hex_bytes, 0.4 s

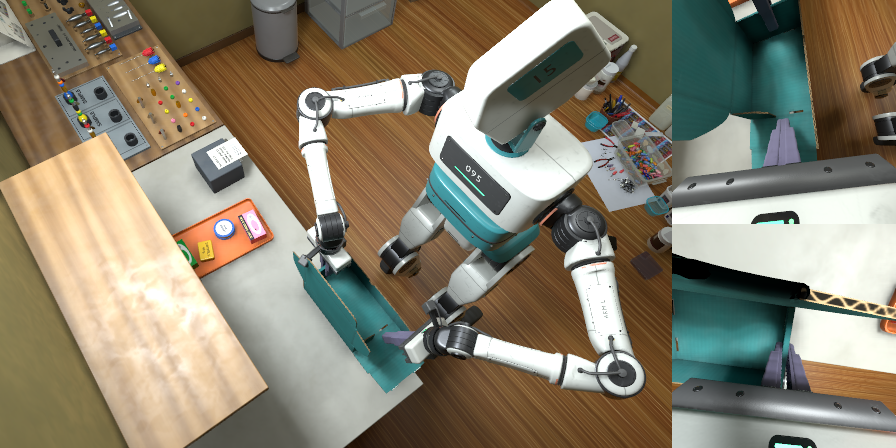R 32 1282 516, 0 100 0, -60 0 80, 8. L 195 1282 325, -50 83 24, 73 26 63, 0. Base. Camera 2120, 4 89 46, 100 -4 0

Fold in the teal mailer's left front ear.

800800800800800800FFF58B88D6596E58097C5FFF800800800
